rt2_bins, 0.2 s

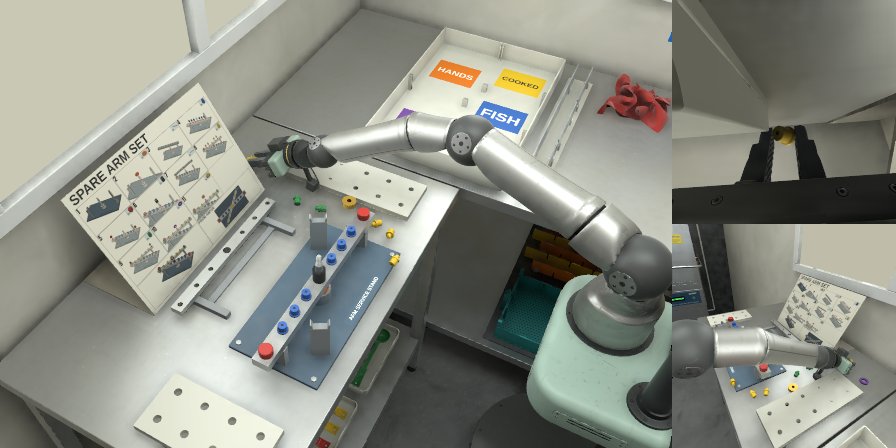R 924 -93 16, 88 0 -48, 0 100 0, 20. Camera 168 891 1089, 32 -60 -73, -88 -48 0

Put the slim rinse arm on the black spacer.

0 109 132 134 128 129 125 254
